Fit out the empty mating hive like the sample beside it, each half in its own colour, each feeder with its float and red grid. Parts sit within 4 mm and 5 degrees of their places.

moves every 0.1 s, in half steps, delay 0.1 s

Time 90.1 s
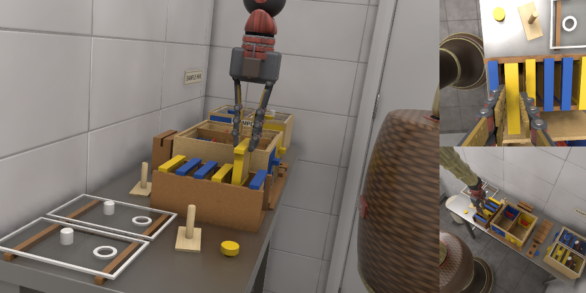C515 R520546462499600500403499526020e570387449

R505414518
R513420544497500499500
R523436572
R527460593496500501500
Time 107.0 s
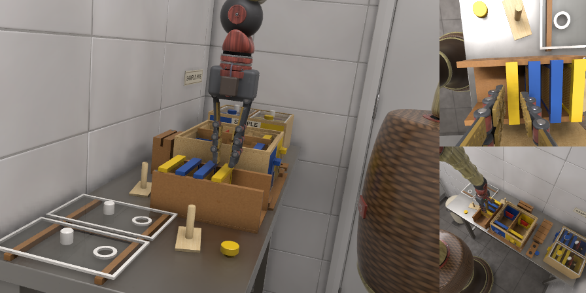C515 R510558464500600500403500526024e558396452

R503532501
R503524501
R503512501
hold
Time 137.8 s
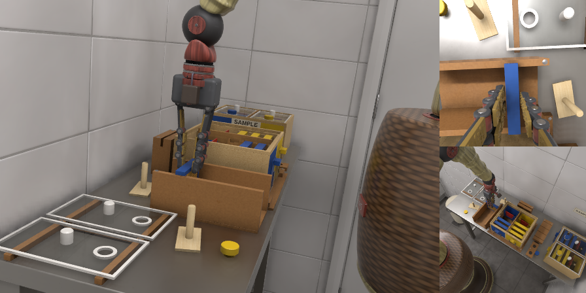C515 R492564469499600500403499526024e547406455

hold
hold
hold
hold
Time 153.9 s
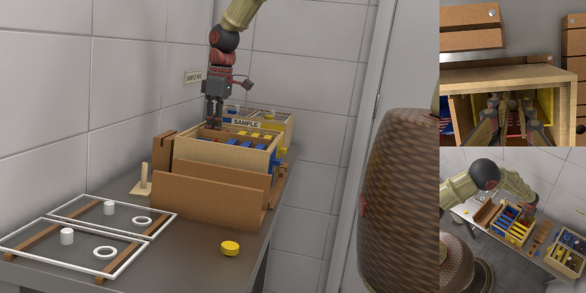C515 R505568543500600501529499596012e556419496

hold
R501498497500500500510
hold
hold
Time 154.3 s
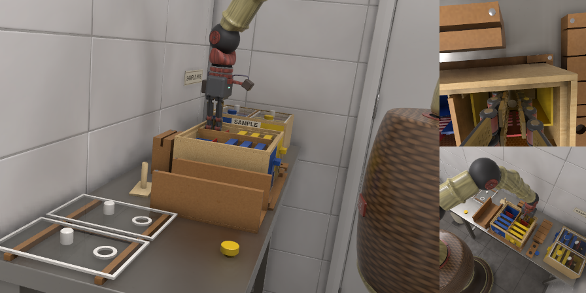C515 R505568543500600501529499596012e555418496

hold
R502496499
hold
R502490499
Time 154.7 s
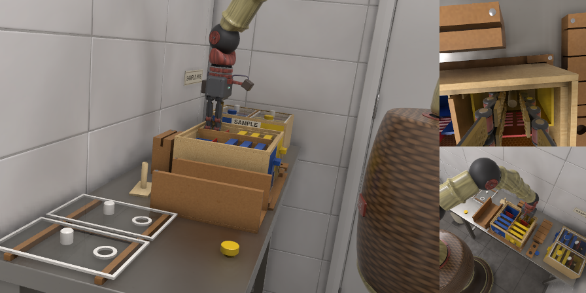C515 R505568543500600501529499596022e555418496

R503468498
R501442497
R501424497
R502420496
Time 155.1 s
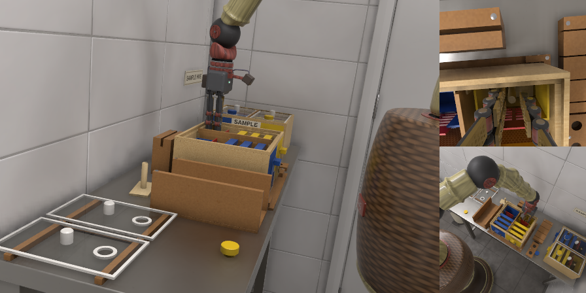C515 R504560543500600501529499596022e558412493

R503418498
R499418496
R483436475499496498500
R467462448499494498500
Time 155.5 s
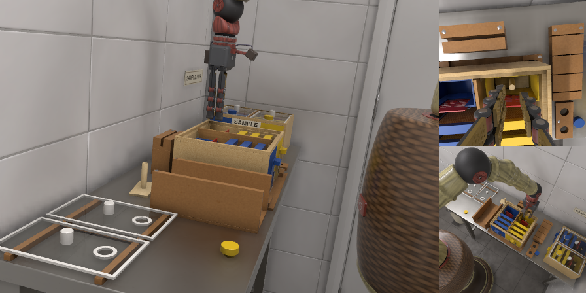C515 R504544542500600501529499596022e562403488

R450488423500492500500
R438502409500490500500
R436512403498490501500
R437516405498490501500
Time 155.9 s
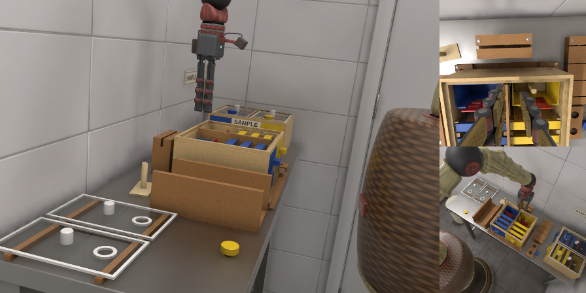C515 R493542526500600501522499597022e556403480

R438518407498490501500
R440520405498490501500
R441528407498490501500
R441534410498490501500
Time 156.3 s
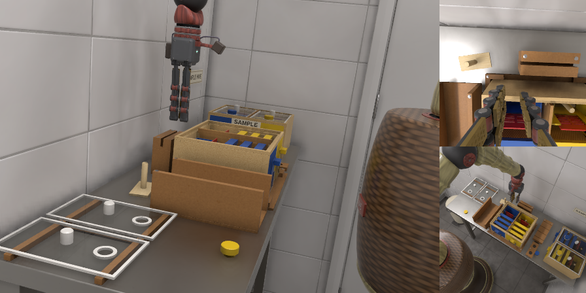C515 R481546509500600501516499599022e549406473

R444546415501490502500
R450556423501492502500
R465562446498494501500
R481558469
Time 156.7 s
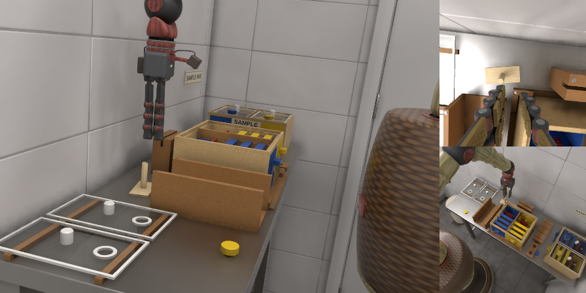C515 R467558490501600501509499600022e537416465

R496536491
R500510500
hold
R504496499
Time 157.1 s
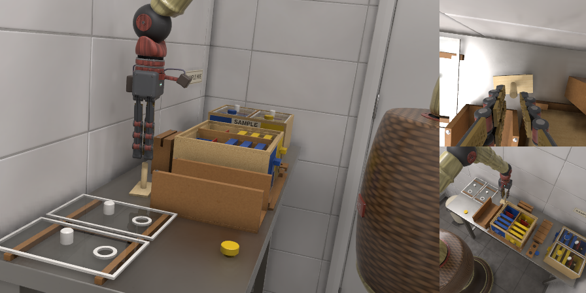C515 R465565488500600500508500600022e535419465

hold
hold
R501498502
hold
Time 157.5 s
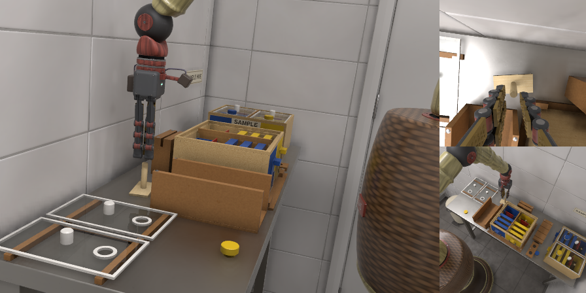C515 R465565488500600500508500600022e535419465

hold
hold
R503510501
R503524501
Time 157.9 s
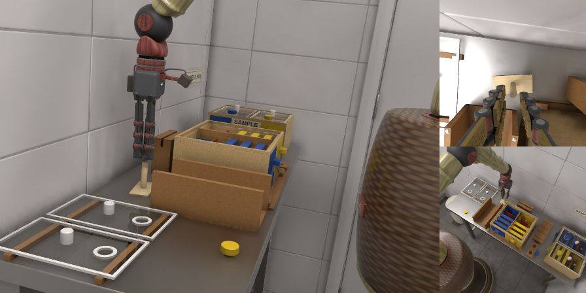C515 R465566488500600500508500600022e535420465

R503530501
R500526500
R502522499
R503516498
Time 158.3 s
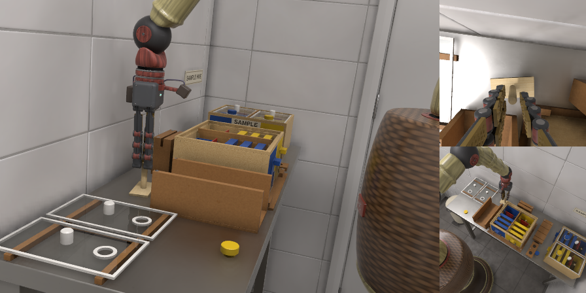C515 R465572488500600500508500600022e532424466

hold
R504500499
hold
hold
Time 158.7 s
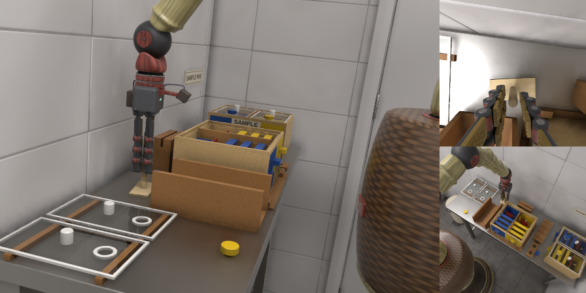C515 R466573488500600500508500600022e532425466

R500496500501500502485
hold
hold
hold
hold
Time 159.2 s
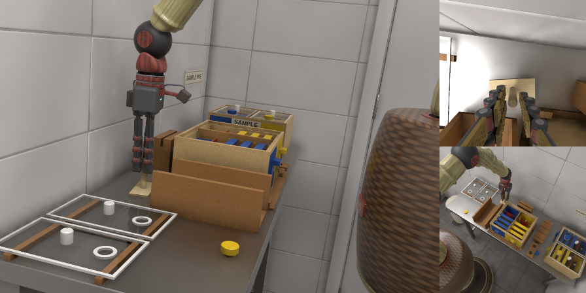C515 R465573488499600501508499600015e532425466

hold
hold
hold
R503492501
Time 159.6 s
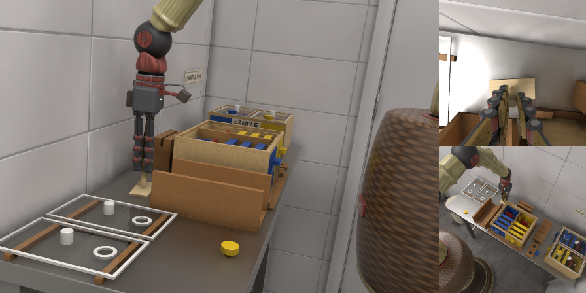C515 R465573488499600501508499600012e532425466

R503468501
R503438501
R506408501
R512396504499500498500
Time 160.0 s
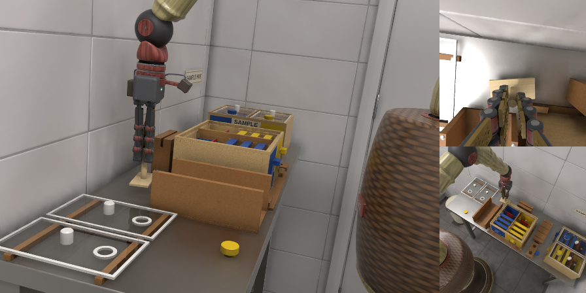C515 R466563488499600501508499600012e536417464

R517392510499502498500
R521394517499504498500
R530398523499506498500
R543406531499506498500
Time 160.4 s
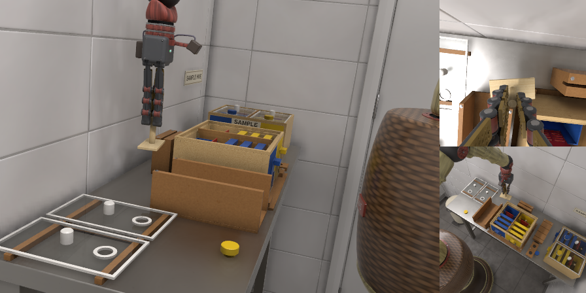C515 R469544491499600500510500599012e544407463

R558422542499508498500
R571438553501512497500
R580458559501514497500
R582476560501514497500
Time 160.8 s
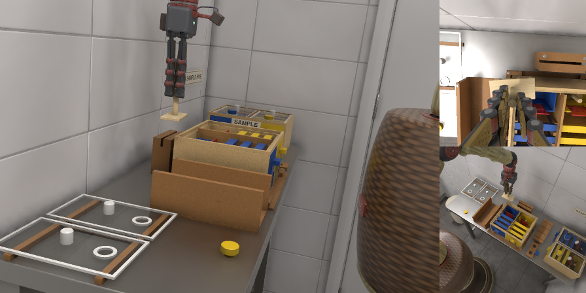C515 R484528502499600500518500598012e559394466

R577494556499512498500
R563512546502510499500
R538542527502506499500
R515566507
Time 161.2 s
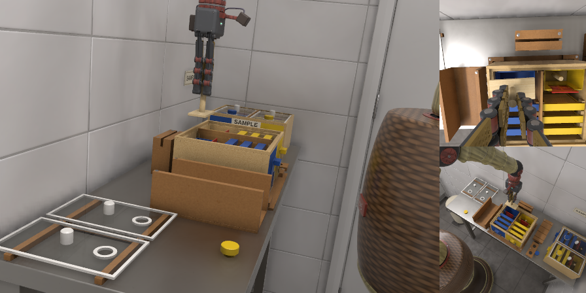C515 R496531511499600500525500597012e564393470

R502574499
R501562497
R503532498
R505506497
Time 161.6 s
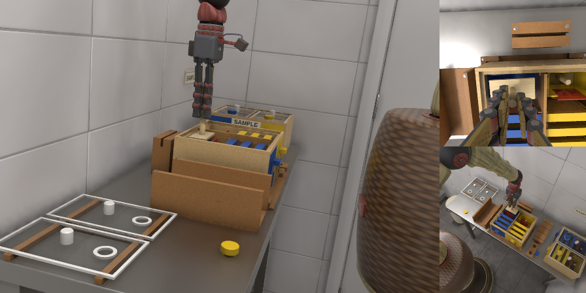C515 R496544512501600500525500597012e559399474

hold
hold
hold
hold
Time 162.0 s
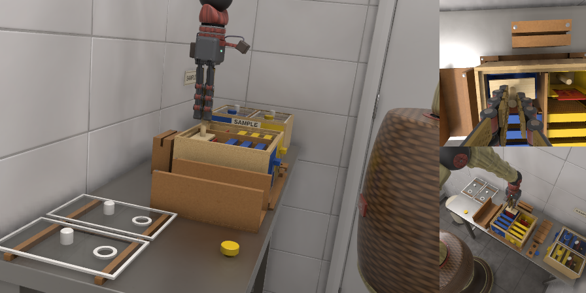C515 R496544511500600500525500597012e559399474

hold
R501496497
hold
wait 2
R501512497501502502500
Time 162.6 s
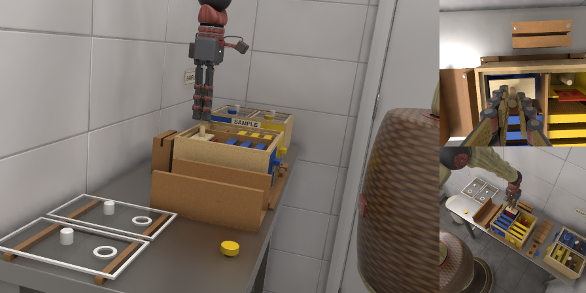C515 R496544511500600500525500597012e559399474

R502528499501504502500
R503552498
R502566499501502502500
R503576498
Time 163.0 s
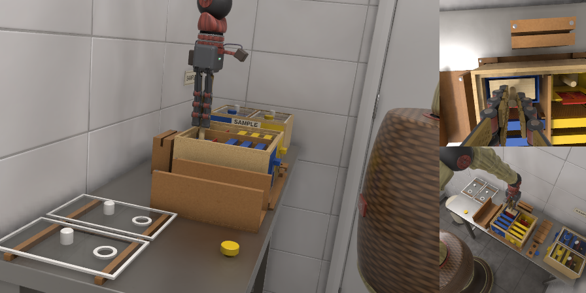C515 R496552511500600500527500596012e554405476

R503572498
R503556498
R501534497
R502514496
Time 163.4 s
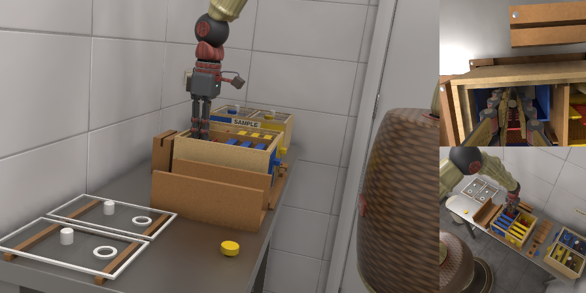C515 R496566511499600501528499596012e550413479

hold
R503496498
hold
hold
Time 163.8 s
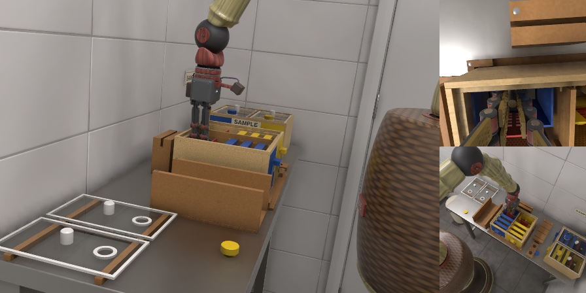C515 R496568511499600501528499596012e549413479

hold
hold
R503496498
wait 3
R502496499500500500516
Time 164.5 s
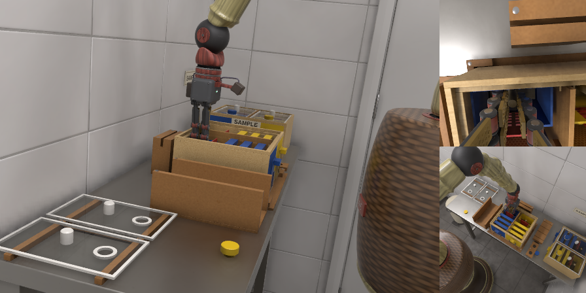C515 R496568511499600501528499596012e549413479

hold
hold
hold
hold
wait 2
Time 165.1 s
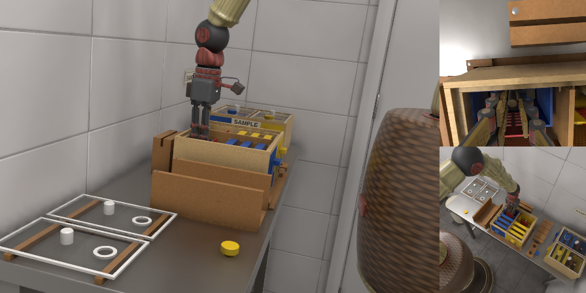C515 R496568511499600501528499596024e549413479

hold
R502482496
R502458496
R502436499
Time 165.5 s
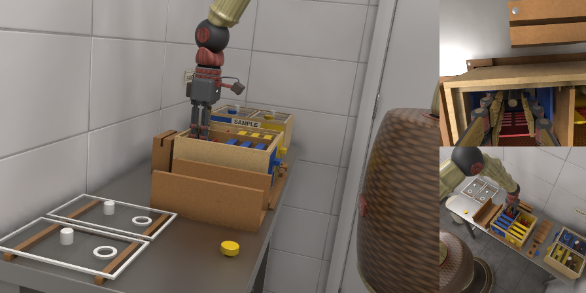C515 R496566511499600501528500596029e551411478

R502428499
R502424499
R501422497
R496428491500494500500
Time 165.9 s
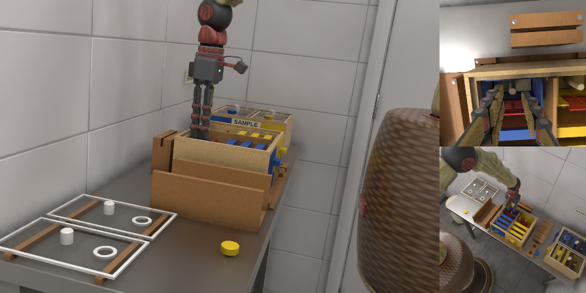C515 R496551511499600501528499596029e557401475

R489442476499486498500
R477468455501472497500
R462496431502456499500
R456516414500446500500
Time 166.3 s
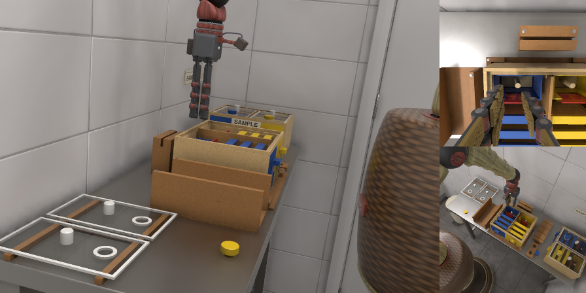C515 R494542507499600501517499598028e559398470

R453522411500444500500
R454524412500444500500
R454526415498442501500
R454528415498442501500
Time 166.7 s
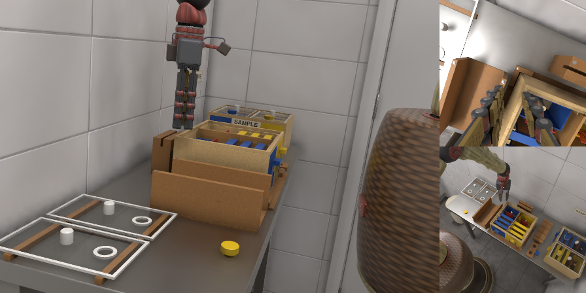C515 R482547487500600501473498596029e550402461

R454528415498442501500
R453528414498444501500
R453530414498444501500
R454532415498444501500
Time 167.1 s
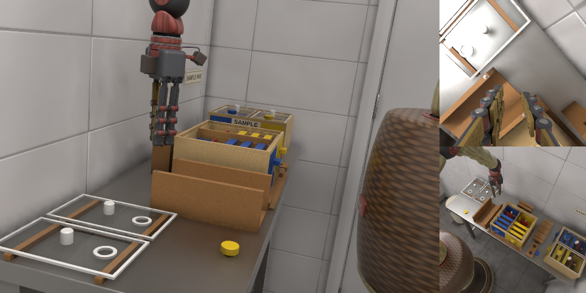C515 R472554469500600501436499577029e541408452

R454534415498444501500
R455540417498444501500
R457548420498446501500
R465552434498456501500
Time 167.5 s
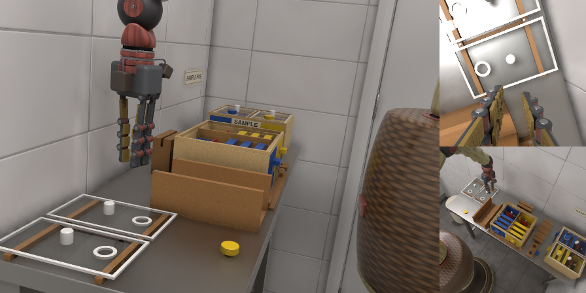C515 R461562451500600500410500545029e532418443

R477552455499470503500
R488538479499482503500
R498516494
hold
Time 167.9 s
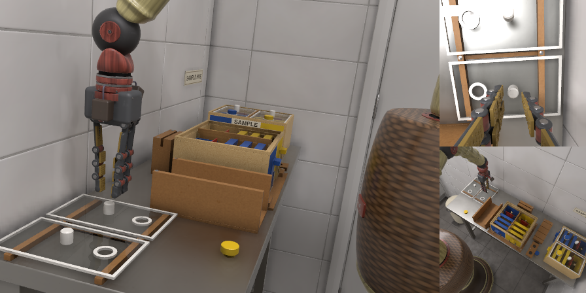C515 R456573442500600501403500525029e528425439

hold
hold
hold
R502498503
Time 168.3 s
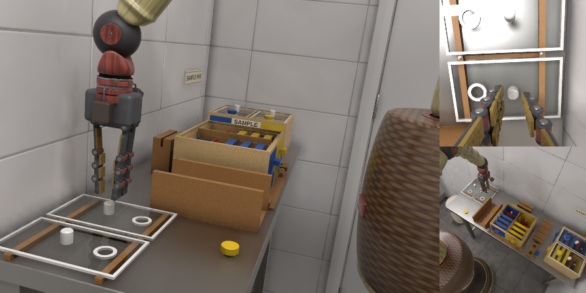C515 R457572442499600500403499526029e528425439

R502498506
hold
hold
hold
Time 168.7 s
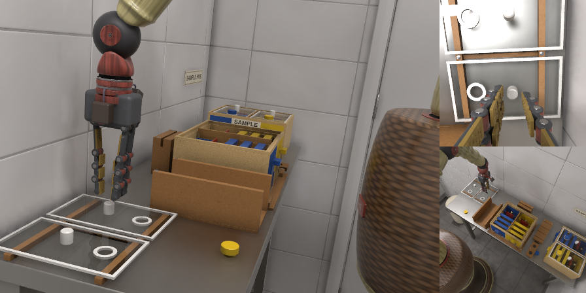C515 R456573443499600500403499526029e528425440

R503510501
R503524501
R504530502
R502526503
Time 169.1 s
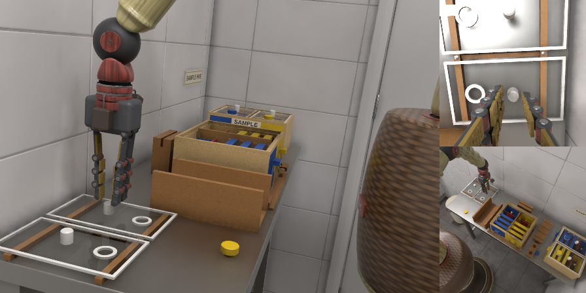C515 R457577443500600500403499526029e526428440

R504520502
R504516502
R503508501
hold
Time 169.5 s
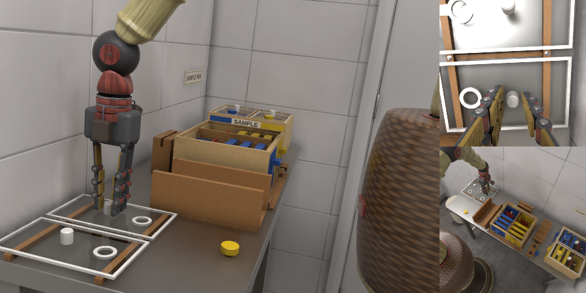C515 R457581443500600500403499526029e525431440

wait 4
R504496502
hold
hold
hold
R503496501500500500483
hold
hold
hold
